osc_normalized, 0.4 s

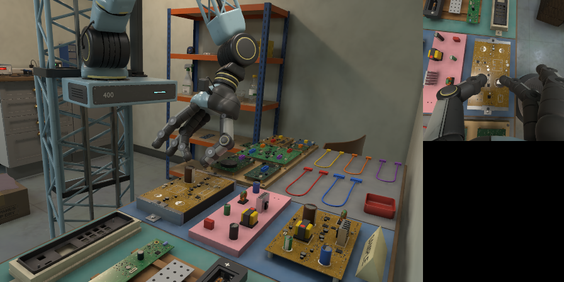R 600 -69 97, 7 -53 -84, -98 -20 5, 25, tips 0 -26 175, 30 97 175, 0 23 177, -30 97 176. Camera 1084 -544 315, -66 71 -26, 72 69 5

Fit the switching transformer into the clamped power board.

[0.538, -0.096, -0.006, 0.276, 0.054, -0.022, 0.53, 0.000, -0.008, 0.003, 0.000, 0.108, -0.071, 0.000, 0.007, 0.004, 0.000, 0.078, -0.057]
